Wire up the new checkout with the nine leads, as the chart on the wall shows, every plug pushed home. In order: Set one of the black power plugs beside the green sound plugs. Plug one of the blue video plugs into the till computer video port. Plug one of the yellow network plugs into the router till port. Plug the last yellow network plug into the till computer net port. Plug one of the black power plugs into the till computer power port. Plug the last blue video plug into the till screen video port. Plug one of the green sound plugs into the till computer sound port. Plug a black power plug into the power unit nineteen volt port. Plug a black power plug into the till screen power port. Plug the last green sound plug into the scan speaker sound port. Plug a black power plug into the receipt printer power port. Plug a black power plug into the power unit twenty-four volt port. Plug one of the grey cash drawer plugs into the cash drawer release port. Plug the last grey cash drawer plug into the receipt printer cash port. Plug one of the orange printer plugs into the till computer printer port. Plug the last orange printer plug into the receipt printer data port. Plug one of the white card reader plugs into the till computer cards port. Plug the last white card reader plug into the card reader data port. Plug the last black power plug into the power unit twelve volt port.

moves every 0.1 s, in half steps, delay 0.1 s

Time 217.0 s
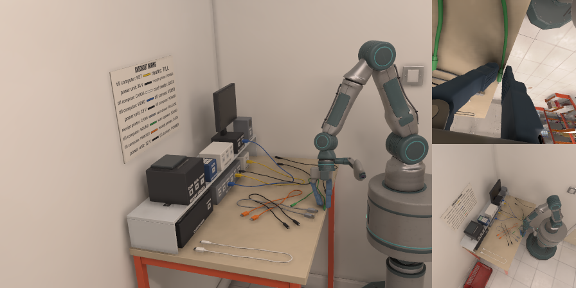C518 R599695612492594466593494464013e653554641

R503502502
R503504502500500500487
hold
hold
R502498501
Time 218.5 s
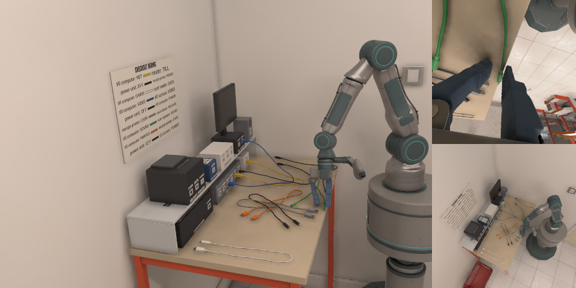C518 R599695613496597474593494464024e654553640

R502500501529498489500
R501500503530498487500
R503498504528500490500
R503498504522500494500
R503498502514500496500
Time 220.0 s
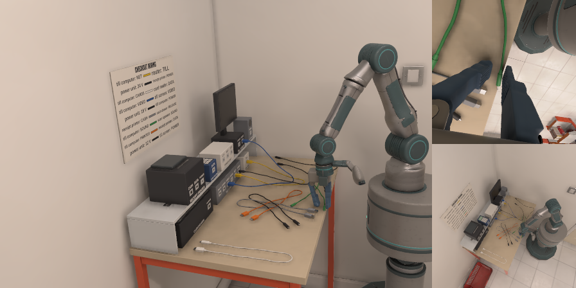C518 R599695613505600498593495464024e651555633

hold
R502502501
R503506499500500500491
R500506496500498500500
R499504490
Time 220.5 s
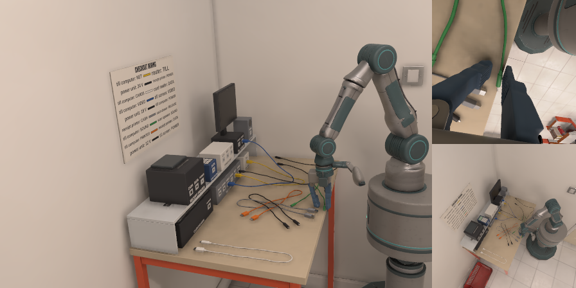C518 R599696612505600498593495464021e650556632

R499504490500498500500
R499504493
hold
hold
hold
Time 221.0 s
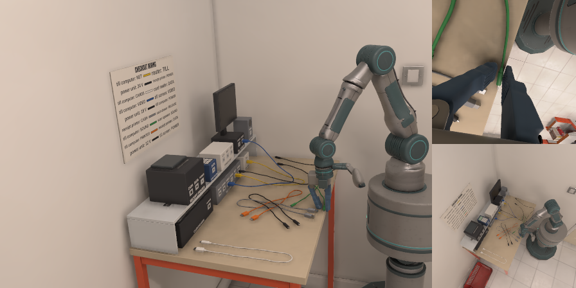C518 R598697611505600499593495465015e649557631

R500502496500500500496
R500504496500502500485
hold
hold
hold
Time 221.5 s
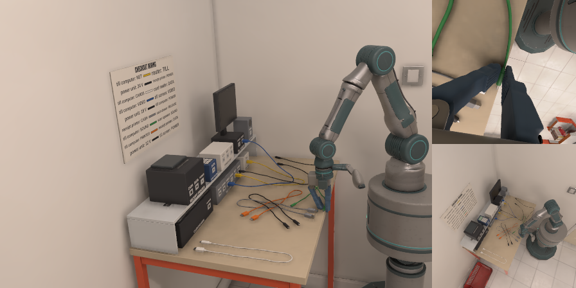C518 R598697610505600499593495464008e648557631

hold
hold
R502500501500500500510
R502500501500500500503
R501498498492500502500
R497498496480500507500
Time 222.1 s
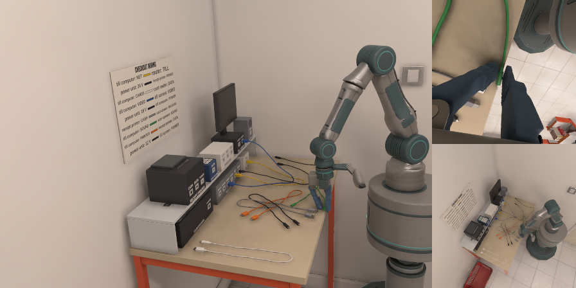C518 R598697610504600497593495464011e649557631

R499494497472502510500
R501492494470502513500
R501492494470502513500
R500492496470502513500
R499492497476502510500
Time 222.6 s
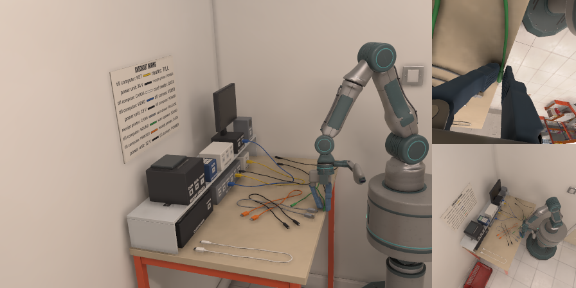C518 R597696609493595469593495464011e651555638

hold
hold
hold
R502498501
hold
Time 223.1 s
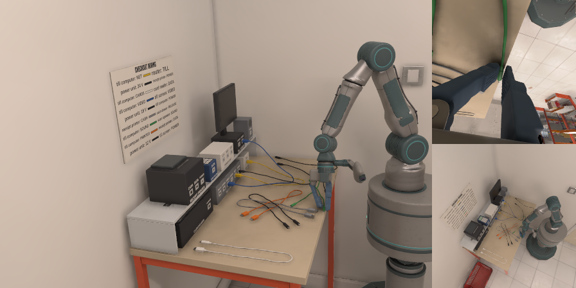C518 R597696608493594466593494464011e652554639

R501498498
R500498496
R502500497
R503502499
hold
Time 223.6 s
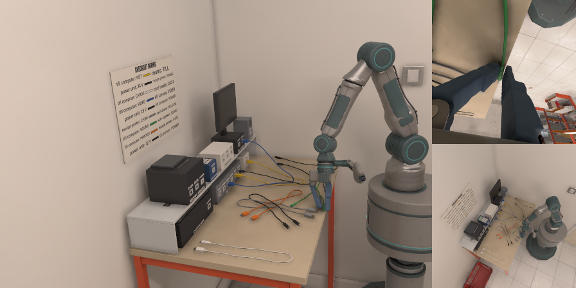C518 R597696608492594466593495464011e651555639

R502500501
R502500501497500501495
R502500501497500501495
R504500500500500500495
R504500500
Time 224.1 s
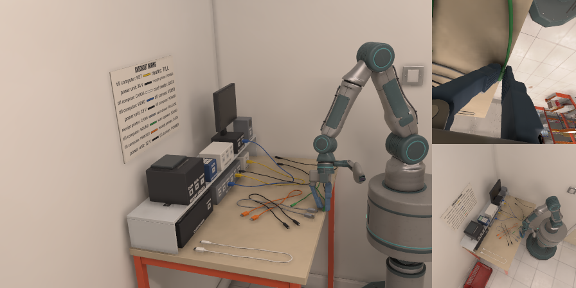C518 R597696608492594466593495464007e651555639

hold
hold
R502490501
R502476501
R501456503
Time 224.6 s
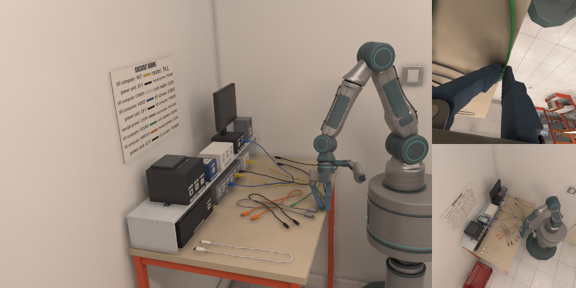C518 R597694608492594466593494464007e653554639

R500442504500504500500
R489438517500514500500
R474442531500526500500
R456448551500542500500
R443452566500556500500
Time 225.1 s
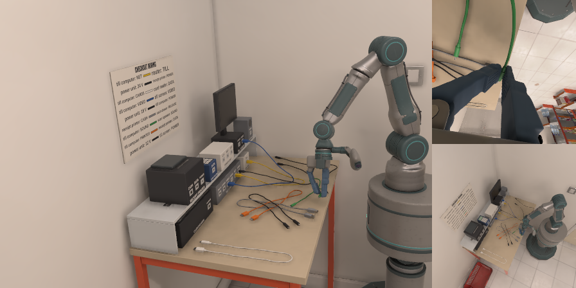C518 R590679616485594468582494443007e664550643

R433458575500564500500
R427466578502566501500
R418478582502566501500
R414488585502566501500
R411496586502564501500
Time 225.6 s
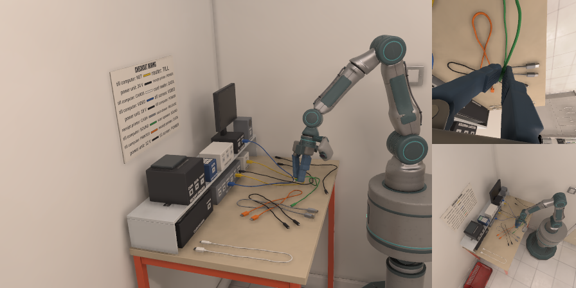C518 R571673635472594481542494409007e662551646

R410498583501564503500
R409504582501560503500
R404510577502556501500
R398518572503550502500
R394524567503544502500
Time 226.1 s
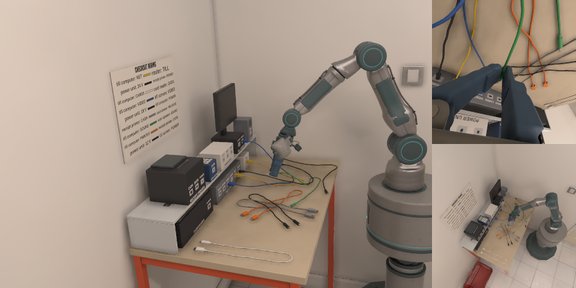C518 R547675655466594498491494401007e645557650

R395528561501538503500
R402532558501532503500
R419536547501524503500
R441538536503516504500
R467530523503508504500
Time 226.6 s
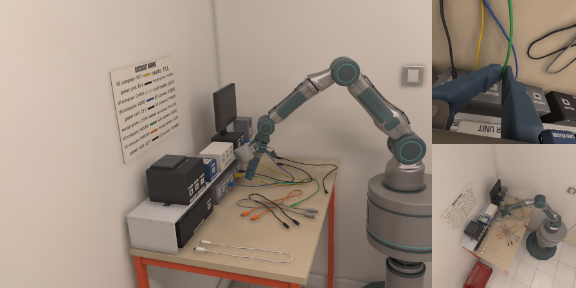C518 R523684669466594507465495407007e624571654

R485518510
R496506503
R500502500
hold
hold
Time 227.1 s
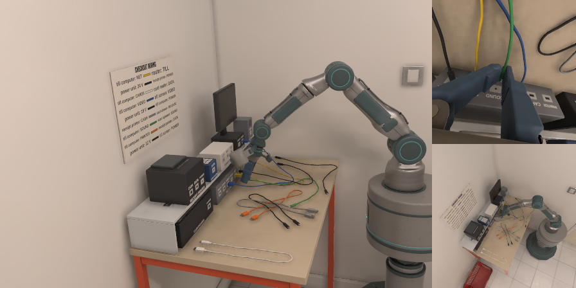C518 R521687670466594508464495407007e622573655

hold
R499496502
R493496505498500499500
R483496509499500497500
R475498511499498497500
R477500508
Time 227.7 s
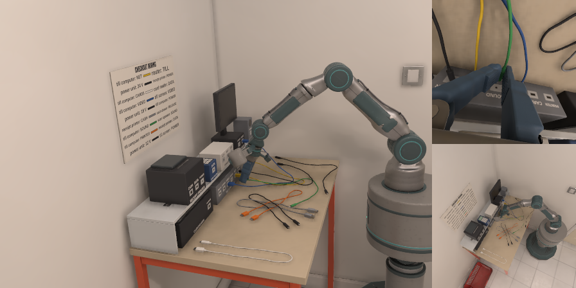C518 R518687672467594508464495407007e619575656

R484500507
R490500506
R494500503
R496500503
R497498501
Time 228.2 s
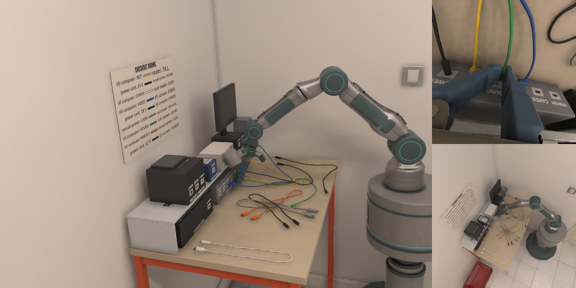C518 R514688673467594507465495407007e617578656

R496498503
R496498503
hold
R501498503
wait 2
R499498502
R496498503
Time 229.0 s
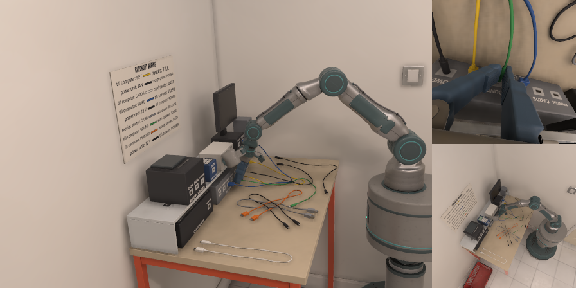C518 R514688673467594507465495407007e616578656

R494496503
R493496505
hold
R496496503
hold
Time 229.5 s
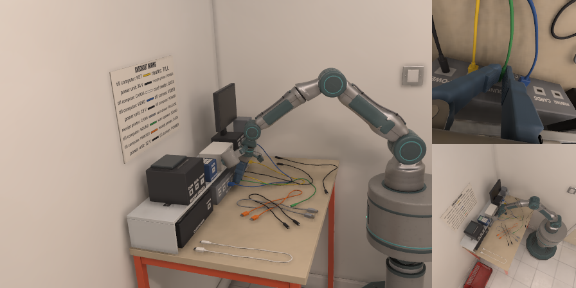C518 R513688673467594507465495407007e615579657

hold
hold
R499496502
R499496502499500502511
R502496501
